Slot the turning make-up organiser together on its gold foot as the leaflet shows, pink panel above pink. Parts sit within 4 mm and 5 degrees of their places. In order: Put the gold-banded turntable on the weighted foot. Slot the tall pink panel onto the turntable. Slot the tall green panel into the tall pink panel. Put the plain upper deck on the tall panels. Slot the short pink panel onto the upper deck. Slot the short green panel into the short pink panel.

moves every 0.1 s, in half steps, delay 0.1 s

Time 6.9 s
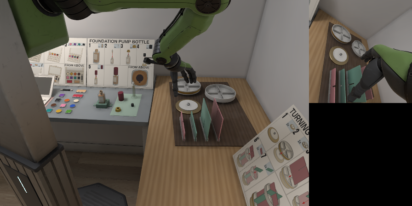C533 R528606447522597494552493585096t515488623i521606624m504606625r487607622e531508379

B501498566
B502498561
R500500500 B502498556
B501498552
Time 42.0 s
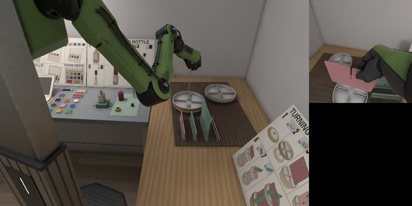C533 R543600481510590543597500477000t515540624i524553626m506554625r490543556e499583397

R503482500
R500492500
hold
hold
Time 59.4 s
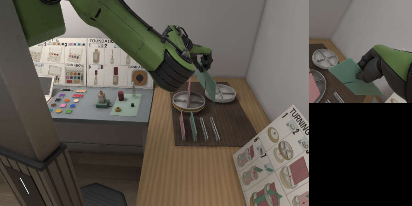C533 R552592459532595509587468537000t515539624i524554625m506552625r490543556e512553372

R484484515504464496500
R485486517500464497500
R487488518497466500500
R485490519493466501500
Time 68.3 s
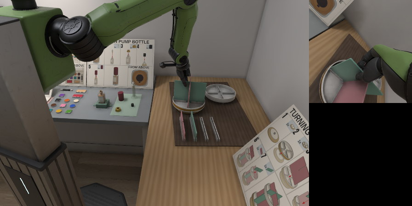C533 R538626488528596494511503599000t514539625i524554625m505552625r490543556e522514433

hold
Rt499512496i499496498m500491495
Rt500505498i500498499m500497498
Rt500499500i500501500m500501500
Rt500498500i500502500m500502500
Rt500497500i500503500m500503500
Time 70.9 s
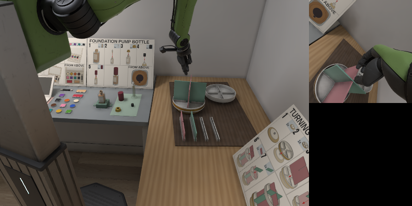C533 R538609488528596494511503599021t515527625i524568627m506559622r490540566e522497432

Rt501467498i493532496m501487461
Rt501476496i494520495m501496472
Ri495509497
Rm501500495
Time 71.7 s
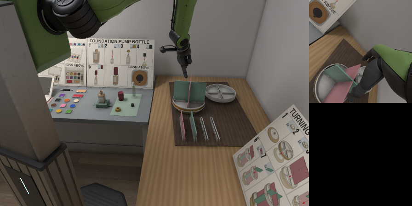C533 R538609488528596494511503599072t515488623i515606624m506543575r490540566e522497432

B500500533
R497500503 B500500549
R497500506 B500500559
R497500506 B500500561
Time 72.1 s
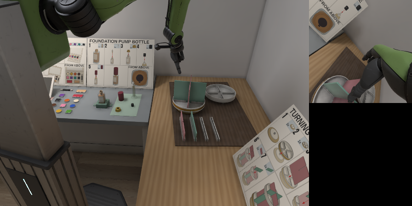C533 R528609502528596497500503600072t515488623i515606624m506543574r490540566e520497442

B500500555
B500500542
R502498496 B500500523
hold
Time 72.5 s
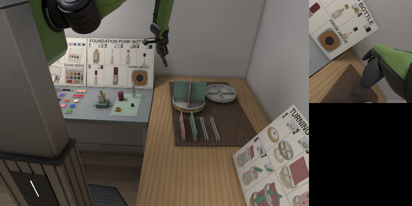C533 R512609521529596501485503599072t515488623i515606624m506543574r490540566e511497462

R503500494
hold
hold
R499498501
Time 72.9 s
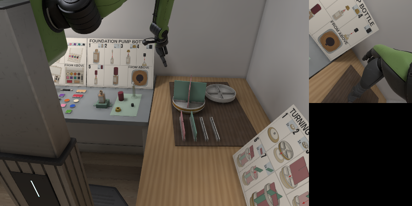C533 R512609520529596501485503599072t515488623i515606624m506543574r490540566e511497462

hold
hold
R511500500500504506500t500506501i500496501
R524500499500508511500i500489502
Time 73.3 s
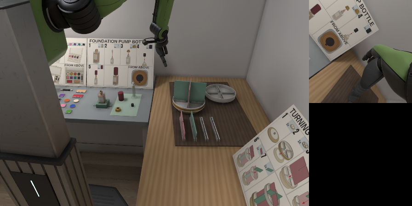C533 R512609520528596501485503599072t515488623i515605624m506543574r490540566e511497462

R544496488505516517500t500507501i500492501
R560494473511522520500t500505501i500495501
R563494465518526519500i500499500
R555494465521526516500i500499500
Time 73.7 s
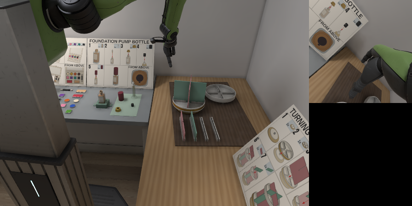C533 R520608518518598502496499600060t515495624i515596625m506543574r490540566e519500451

R545494469522526515500
R539496474522524512500t500500499
R536498480522524512500i500497500
R534500481524526511500t500506501i500492501m500500498r500500499
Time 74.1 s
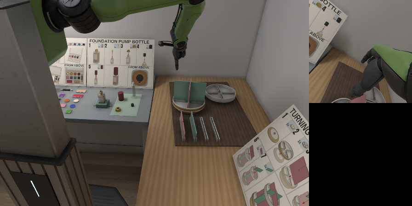C533 R531607511507598518518481596057t515497625i515595625m506543574r490540566e529511429

R533502485524528508500t500501500i500499500m501500500r500500501
R529502489522528506500i500503500m500500501
R528502495522528506500r500500501
R530502499521528505500
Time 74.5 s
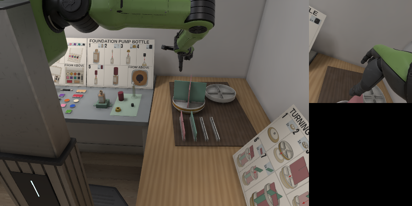C533 R538607509506594533539467586054t516499625i515593626m506543574r490540566e532528411

R531504501520530503500
R534504504517532503500
R535504508516534502500
R535504514513534502500
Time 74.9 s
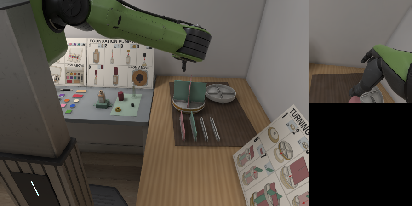C533 R546608510512589544558458570055t515499625i515594626m506543575r490540566e528547402

R533504518510534502500
R535504519507536504500
R536504521503536506500
R539502521497536506500
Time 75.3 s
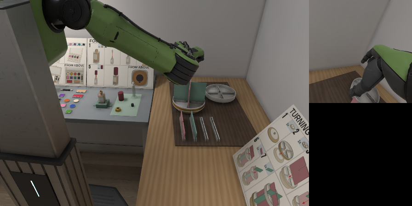C533 R554609513521587545575456549056t515499625i515594626m506543575r490540566e521567404

R541498519493536507500
R542496515491534508500
R544496511488532511500
R542498507487530512500
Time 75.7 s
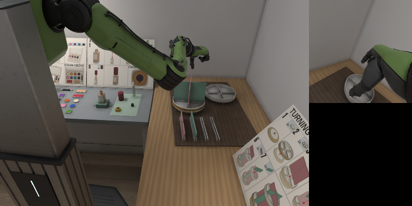C533 R562610516526590533588463530056t515499625i515594626m506543575r490540566e514579417

R541500502484528515500
R542502498483528517500
R540504495483526519500
R540510493484524521500
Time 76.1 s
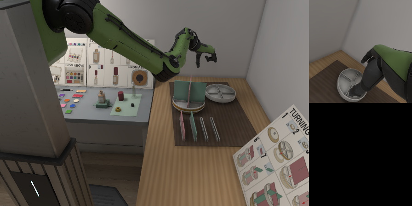C533 R571611517520596517596477514056t515499625i515594626m506543575r490540566e510580434

R540520490485522522500
R539532488488520525500
R534552490495514521500
R527572491502510514500
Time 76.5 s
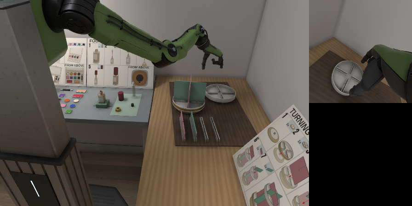C533 R579617515504600505600496500056t515499625i515594626m506543575r490540566e509573449

R517590492508504506500
R509596495514498500500
R502576496511496497500
R499548496509496497500
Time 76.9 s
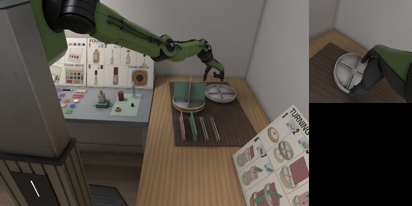C533 R582636514499599511600501498056t515499625i515594626m506543575r490540566e507570456

R497522497
hold
R500500500
hold
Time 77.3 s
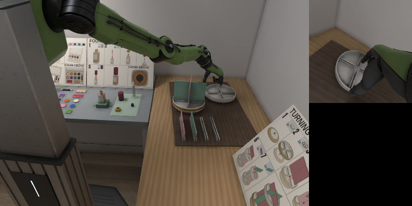C533 R581640514500599514600500499056t515499625i515594626m506543575r490540566e506571456

hold
hold
R499510499e500510500
R499526499e500526500
R500542500e500536503
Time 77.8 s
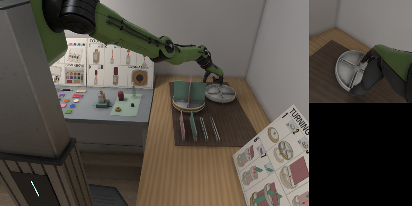C533 R582641514500599514600500499056t515499625i515594626m506543575r490540566e506571457

R501550501e500540503
R501550501e500542503
R501542501e500544500
R500528500e502540496
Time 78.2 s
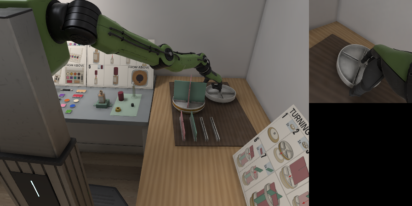C533 R582651514500599514600500500056t515499625i515594626m506543575r490540566e506580457

Re502522496
hold
hold
hold
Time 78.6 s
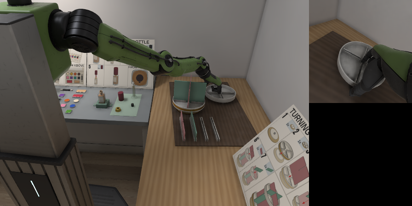C533 R582654514500599514600500499056t515499625i515594626m506543575r490540566e507585456

Ri500501500
Rt500504500i500497500
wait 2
Rt499503500i500496500
Rt499503500i500496500
R499502501t500503500i500496500
Rt500503500i500495500
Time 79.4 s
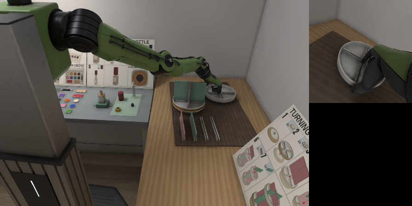C533 R582654514500599514600500499048t515504625i515591625m506543575r490540566e507585456

Rt500503500i500495500
Rt500503500i500495500
Rt500499500i500498500
Rt500508500i500490501m500500498r500500498
Rt501516499i501482500m500500497r500500497
Rt501520499i501478499m500500497r500500497
Rm500500497r500500497
Rt501520498i502477498m500500497r500500497
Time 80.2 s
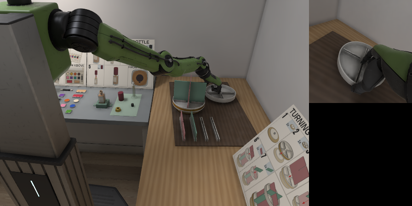C533 R582654514501599514600500499043t515508625i515588625m506543572r490540564e506586456

Ri502478498m500500497r500500497
Rm500500497r500500497
Rt500520498m501500497r500501497
hold
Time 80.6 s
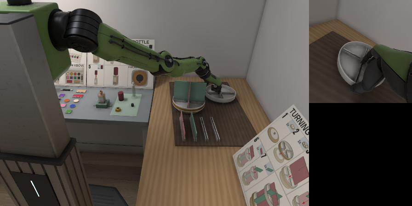C533 R582654514501599514600499499043t515508625i515588625m506543568r490540560e506586456

R499498501m500500497r500501498
R499490501e500484506
R501476501e500468506
R500460503m500501498r500501499e501458504
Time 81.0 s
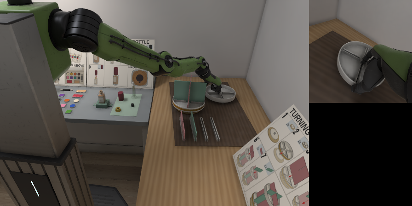C533 R581654514500599513600500499043t515508625i515587625m506544565r490541557e506585456

R499448499e500460497
R499442499e502460493
R500446497e502458496
R499450499e500458497
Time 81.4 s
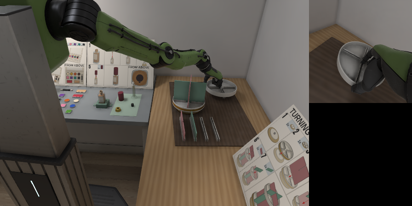C533 R582644514500599513600500499044t515507625i515587625m506544563r490542556e507576456

R500450500e501456499
R499452499e500456500
R499452499e500458497
R499454499e500458497
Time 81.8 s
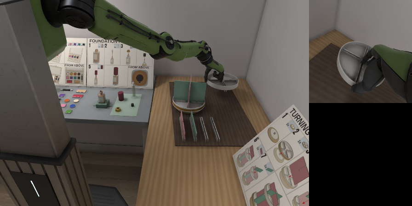C533 R582633514500599513600500499044t515507625i515587625m506544563r490542556e507566456

R499452499e500458497
R499452499e500458497
R499454499e501458499
R499452499e501456499
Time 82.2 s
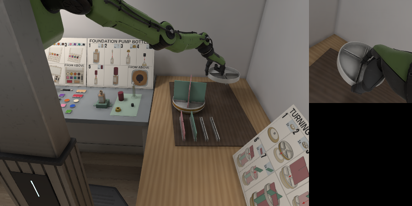C533 R582625514500599513600500499044t515507625i515587625m506544563r490542556e507556456

R499456499e500456500
R500466497e500456503
R499480499e500472503
hold
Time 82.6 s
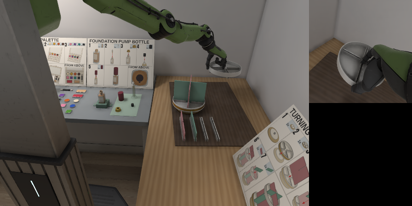C533 R582615514500599514600500499044t515507625i515587625m506544563r490542556e506545457

R500498500
hold
hold
hold
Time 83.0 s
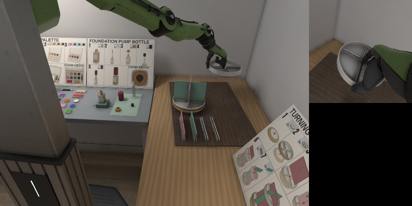C533 R582614514500599514600500499044t515507625i515587625m506544563r490542556e506544457

R493484498497504500500
R486474494494508500500
R466476485492510500500
R447482476490512498500
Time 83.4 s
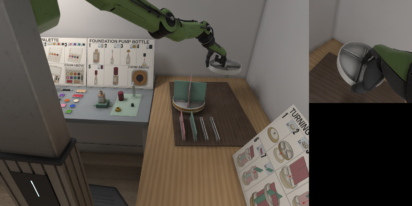C533 R580612514500599512600501496044t515507625i515587625m506544563r490542556e506546455

R430490467492512497500
R419496461494512497500
R411500458497510497500
R408500455500508497500
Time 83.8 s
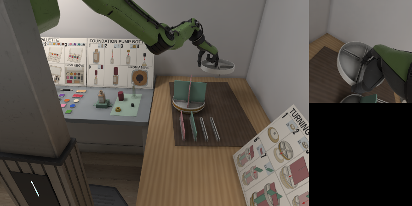C533 R567609507502600506599498488044t514507624i515587625m506544563r490542556e505557441

R406500454503508497500
R406500454506506497500
R406500454507506499500
R411500455507504502500
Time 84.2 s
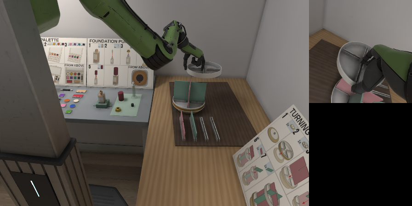C533 R547609497506599509598496482044t514507624i515587625m506544563r490542556e502564424

R433500467506502503500
R458502482
R480502494
hold
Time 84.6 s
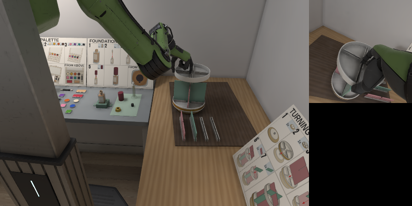C533 R533609489505599513598498480044t514507624i515587625m506544563r490542556e500567413

R499500501
hold
R499498499500502500500
R501498499
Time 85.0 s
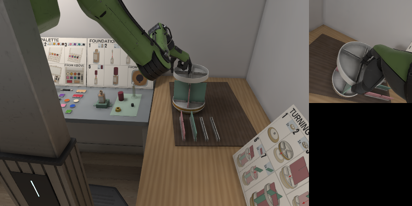C533 R532609489504599513598499480044t514507624i515587625m506544563r490542556e500567413

R504498499
hold
R501496499
R501496499500502500500
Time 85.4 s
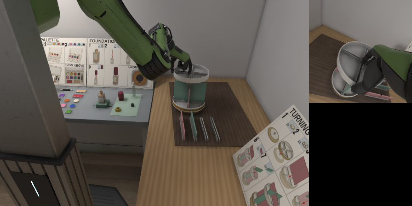C533 R532609489504599513598499479044t514507624i515587625m506544563r490542556e500567414

hold
hold
R500496500
R500494500
